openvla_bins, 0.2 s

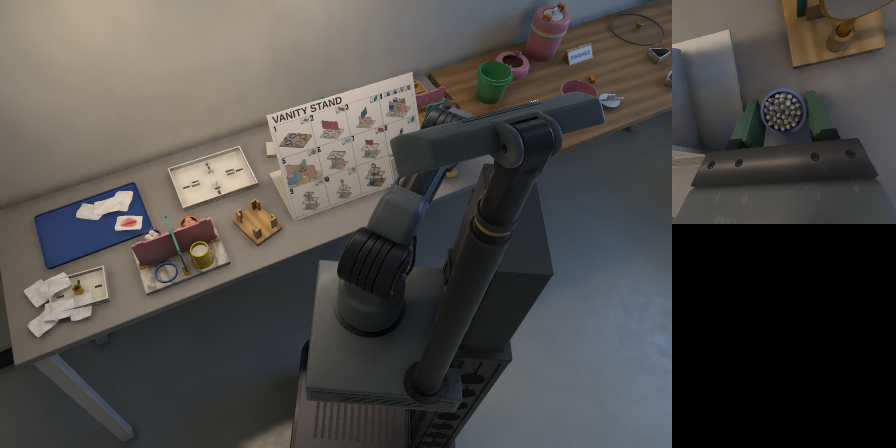R 298 -234 1631, -28 -4 96, 91 -32 25, 50. Base. Camera 1219, 1 -59 -81

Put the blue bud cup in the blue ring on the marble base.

128 128 128 128 128 128 108 128 128 128
